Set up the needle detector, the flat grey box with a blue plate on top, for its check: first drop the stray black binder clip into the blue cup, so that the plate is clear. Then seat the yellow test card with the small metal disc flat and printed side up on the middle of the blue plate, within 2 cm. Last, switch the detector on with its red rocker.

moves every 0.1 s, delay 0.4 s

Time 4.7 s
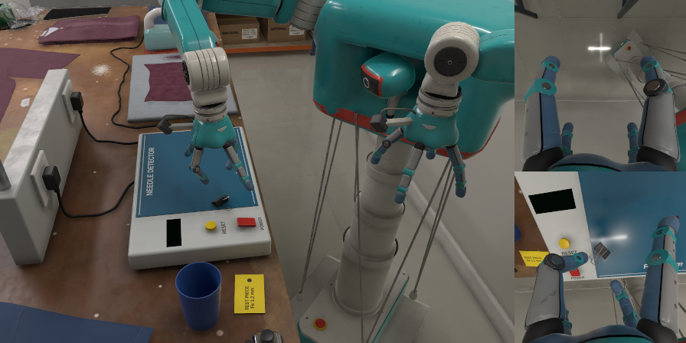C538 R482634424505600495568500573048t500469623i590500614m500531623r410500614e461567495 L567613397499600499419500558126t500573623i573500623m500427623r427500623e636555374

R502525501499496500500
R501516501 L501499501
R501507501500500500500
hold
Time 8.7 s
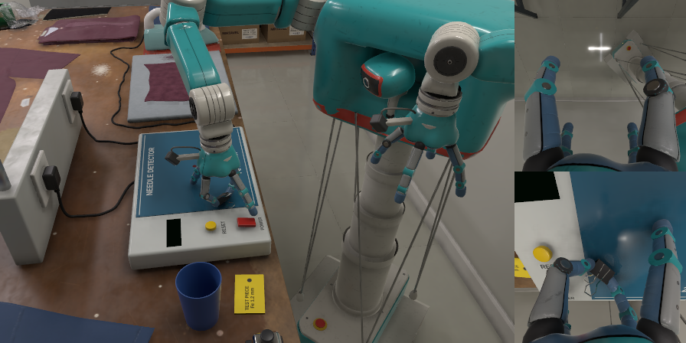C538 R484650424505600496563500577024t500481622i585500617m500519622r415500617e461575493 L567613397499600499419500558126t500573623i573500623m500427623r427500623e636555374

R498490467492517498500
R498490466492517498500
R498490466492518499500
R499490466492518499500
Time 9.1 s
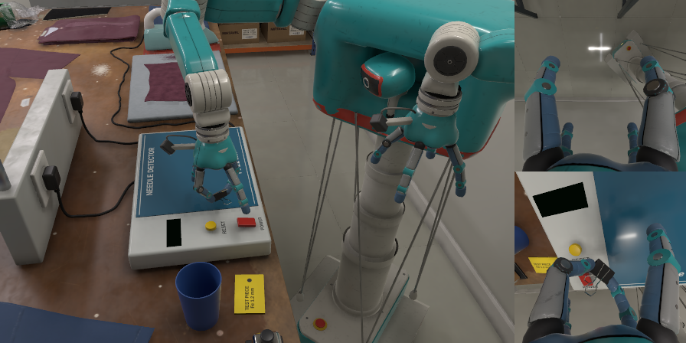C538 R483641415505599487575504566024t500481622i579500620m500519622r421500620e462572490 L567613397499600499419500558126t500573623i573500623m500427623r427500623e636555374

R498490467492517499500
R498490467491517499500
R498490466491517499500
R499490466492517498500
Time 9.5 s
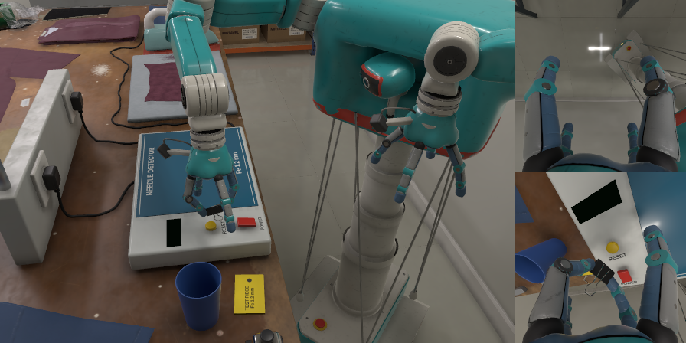C538 R481638400503597475590508544024t500481622i576500622m500519622r424500622e466573483 L567613397499600499419500558126t500573623i573500623m500427623r427500623e636555374

R499490466492517498500
R498490467492517499500
R498490471493516499500
R499492475494514499500
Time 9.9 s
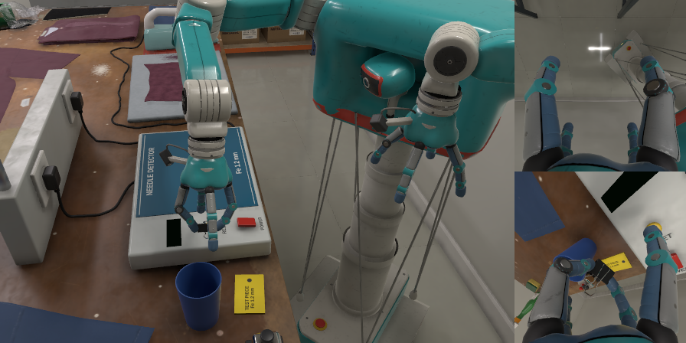C538 R480634387498594465597510522024t500481622i576500622m500519622r424500622e472574476 L567613397499600499419500558126t500573623i573500623m500427623r427500623e636555374

R500494482495510500500
R500495488497506500500
R499496495498503500500
hold
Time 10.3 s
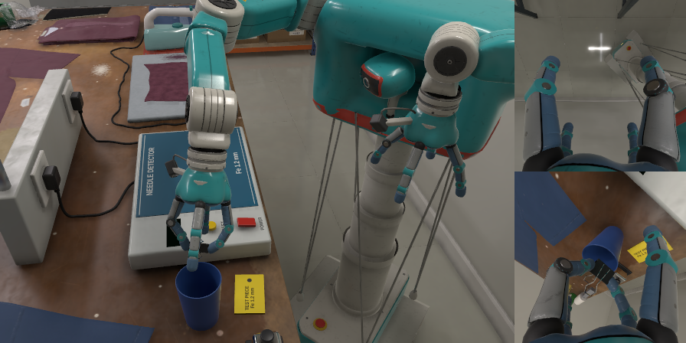C538 R479630370490589455599508493024t500481622i576500622m500519622r424500622e481575467 L567613397499600499419500558126t500573623i573500623m500427623r427500623e636555374

hold
hold
R502505500
R502513499
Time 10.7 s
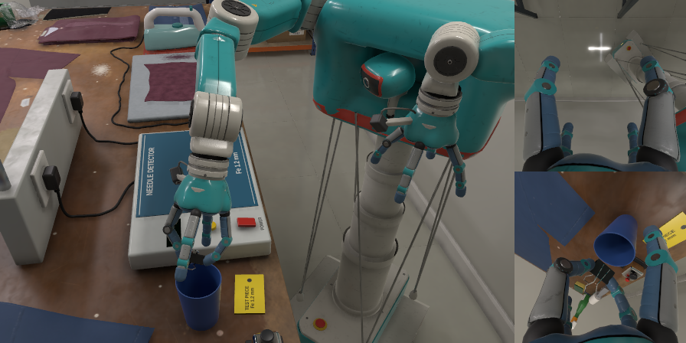C538 R478629364485587453598507482024t500481622i576500622m500519622r424500622e487577462 L567613397499600499419500558126t500573623i573500623m500427623r427500623e636555374

R502518498
R502518498
R502514499
R501509500t500507497m500491496
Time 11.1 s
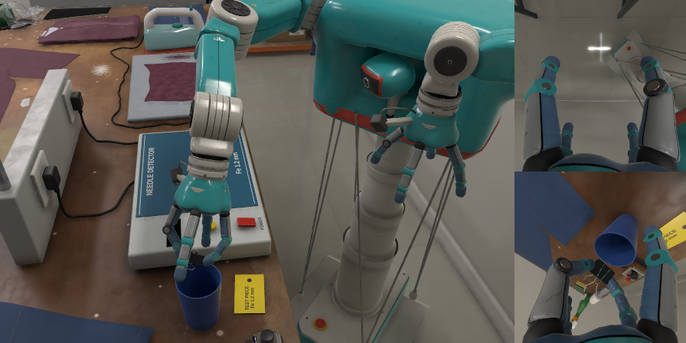C538 R478629364485586452598507482024t500481622i576500622m500519622r424500622e487577462 L567613397499600499419500558126t500573623i573500623m500427623r427500623e636555374

Rt500502499m500497499
R501500501t500499500m500501500
Rt500498500m500502500
Rt500497500m500503500
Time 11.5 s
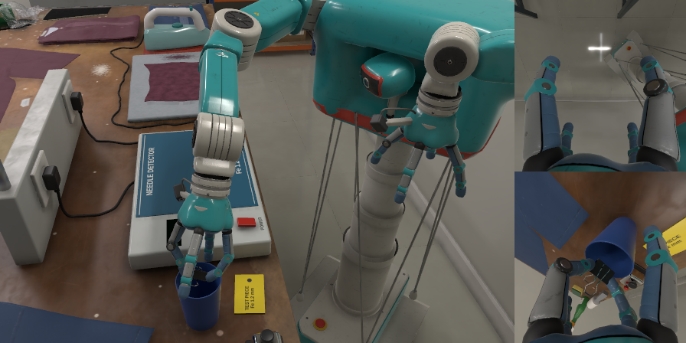C538 R479637363485586452598507482024t500481622i576500622m500519622r424500622e489582461 L567613397499600499419500558126t500573623i573500623m500427623r427500623e636555374

Rt500496500m500504500
Rt500492500i510500495m500508500r490500495
Rt500493501i513500493m500507501r487500493
Ri516500490r484500490
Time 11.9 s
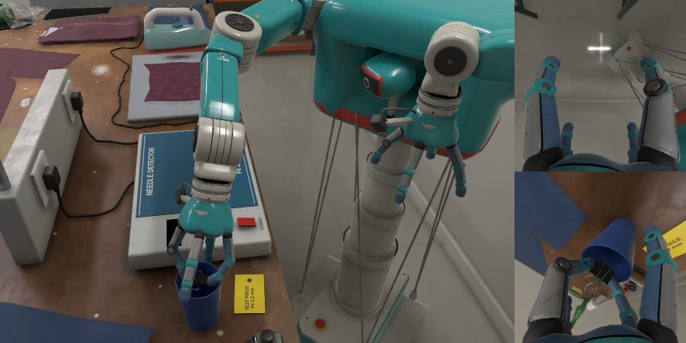C538 R479639363485586452598507482028t500480622i576500622m500521622r424500622e489583461 L567613397499600499419500558126t500573623i573500623m500427623r427500623e636555374

Ri511500492r489500492
Rt500499500i508500494r492500494
Rt500499500i504500497m500501500r496500497
Ri503500497r497500497
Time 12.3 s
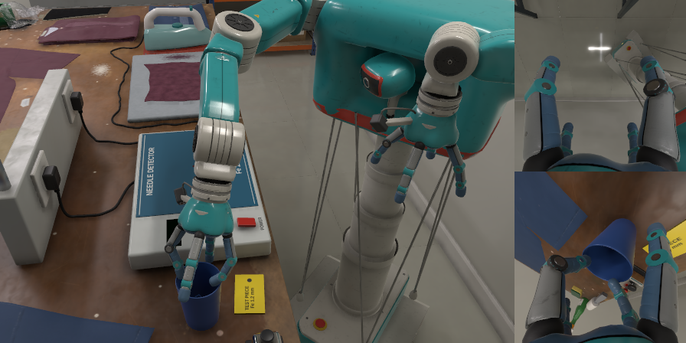C538 R479639363485586452598507482040t500473623i583500619m500527622r417500619e489583461 L567613397499600499419500558126t500573623i573500623m500427623r427500623e636555374

Ri502500498r498500498
Ri502500498r498500498
Ri503500497r498500498
hold
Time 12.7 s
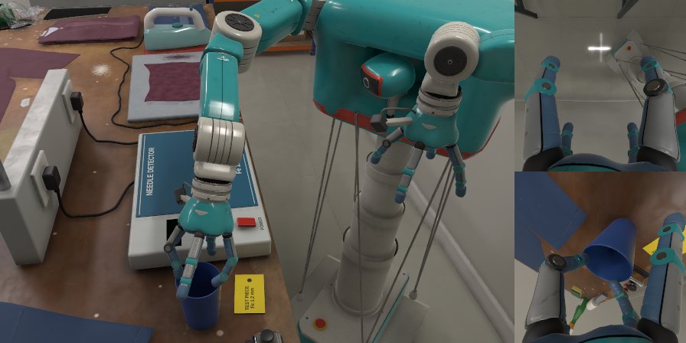C538 R479638363485586452598507482045t500471623i594500611m500529623r406500611e489583461 L567613397499600499419500558126t500573623i573500623m500427623r427500623e636555374

hold
R502489502500501499500
R505481504501502498500t500496500m500504500r498500498
R511483509503505494500t500487500m500512500
R518491514504508490500t500480500m500520500
R522496516505509488500t500480500m500521500r498500498
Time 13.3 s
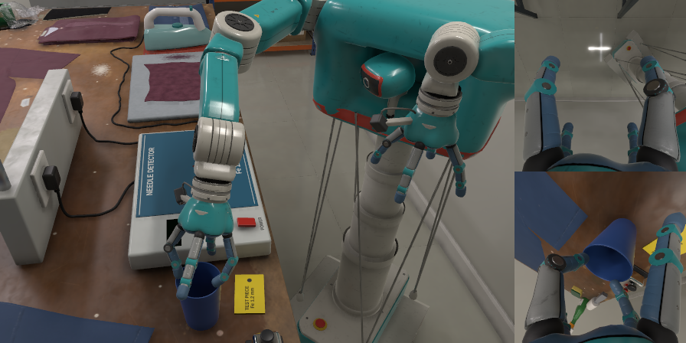C538 R479638363485586452598507482046t500471623i593500611m500530623r407500612e489583461 L567613397499600499419500558126t500573623i573500623m500427623r427500623e636555374

R524499517505510487500r498500498
R524503518505510487500
R524507518505510488500
R521513516505509489500
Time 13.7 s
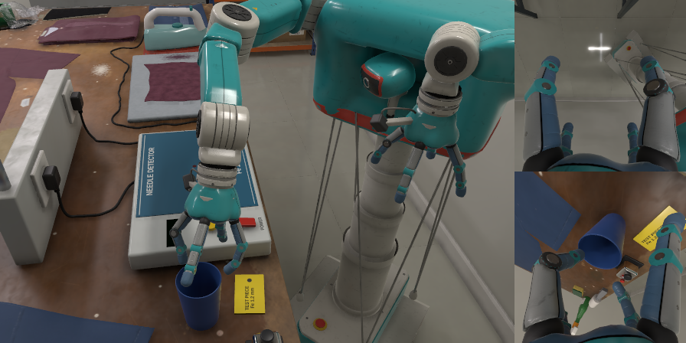C538 R483633366489589456597499475065t500460623i593500611m500538623r408500612e487578462 L567613397499600499419500558126t500573623i573500623m500427623r427500623e636555374

R518516513504507490500
R512514510503505493500
R507510507502503496500
R504505503
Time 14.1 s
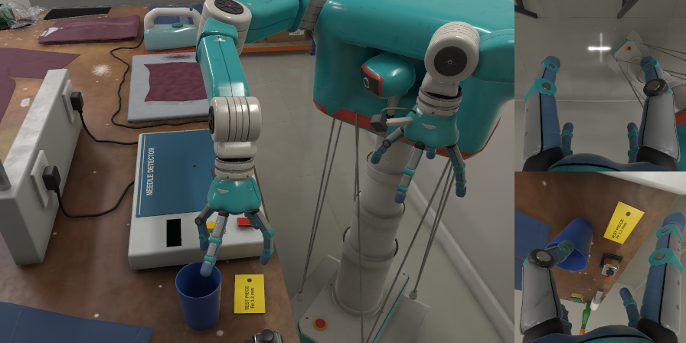C538 R494635373500593463590484461093t500447623i593500611m500553623r410500614e484577465 L567613397499600499419500558126t500573623i573500623m500427623r427500623e636555374

hold
hold
R500498501
Rt500499500i502500498r493500494
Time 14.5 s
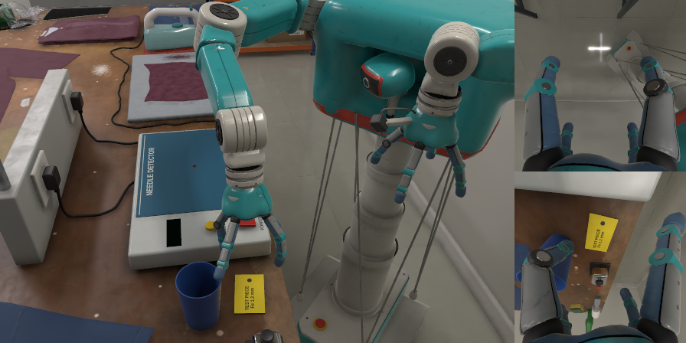C538 R499641378508594467585476452093t500447623i593500611m500553623r410500614e482580466 L567613397499600499419500558126t500573623i573500623m500427623r427500623e636555374

Rt500497501i499500501m500503501r496500497
Rt500490501i492500506m500509501r504500503
Rt500485501i485500510m500515501r515500510
Rt500486500i482500510m500516499r520500512
Rt500489498i486500507
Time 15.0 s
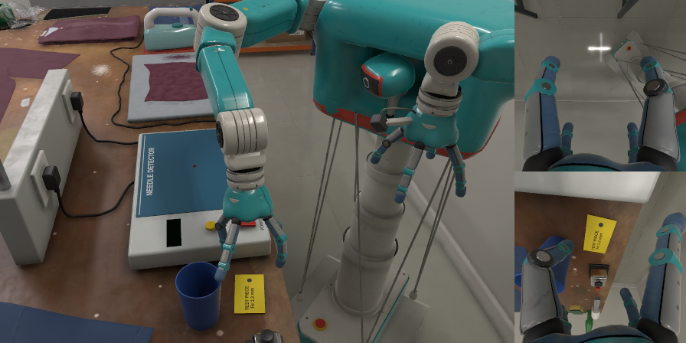C538 R500642378508594467585476452093t500447623i593500611m500553623r409500613e482580466 L567613397499600499419500558126t500573623i573500623m500427623r427500623e636555374

Rt500495499
hold
hold
R503503493t500505500i495500500m500496500r505500500
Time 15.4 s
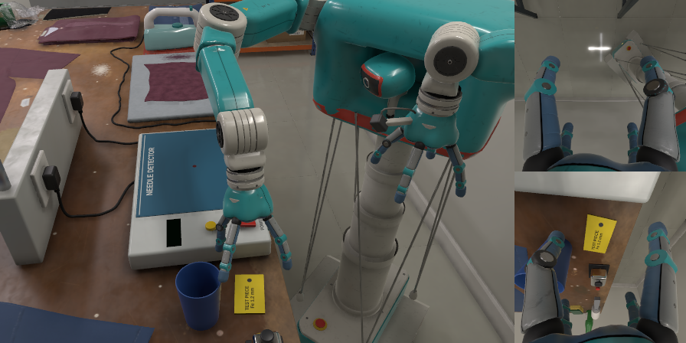C538 R500642378508594467585476452122t500432625i581500620m500567624r418500619e482580466 L567613397499600499419500558126t500573623i573500623m500427623r427500623e636555374

R505509485t500512500i487500500m500489500r513500500
R506518480499500500500t500505501i495500502m500495502r505500502
R506525480t500500499i499500499m500499499r500500499
R504529487t500500499i496500499m500497499r502500499
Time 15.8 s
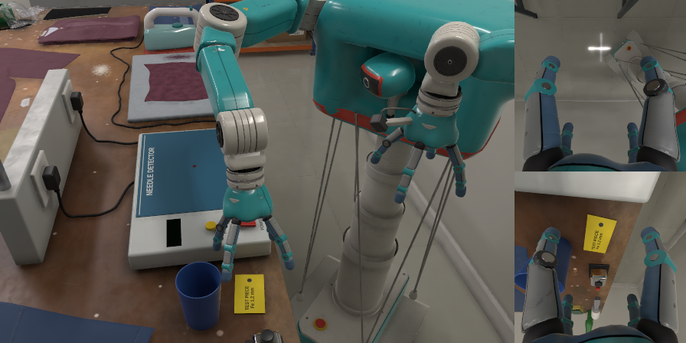C538 R500642378508594467585476452126t500427623i574500623m500572623r426500623e482580466 L567613397499600499419500558126t500573623i573500623m500427623r427500623e636555374

R502528495i497500499m500498499r502500499
R501521499t500504500i496500500m500496500r503500500
R501513501t500503500m500499500r501500500
R500505501t500504501i492500501m500493501r506500501
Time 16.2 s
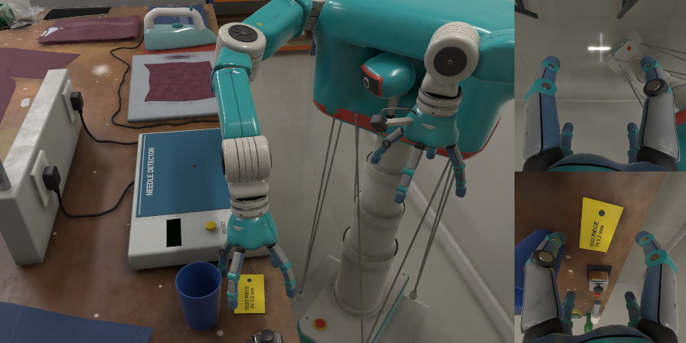C538 R502651369508594467585476453119t500434624i566500624m500566624r433500624e491588459 L567613397499600499419500558126t500573623i573500623m500427623r427500623e636555374

R500501501t500501500i499500500m500498500r502500500
Rt500501500i496500500m500496500r503500500
Rt500506501i491500501m500491501r509500501
Rt500501500i498500500m500498500r501500500
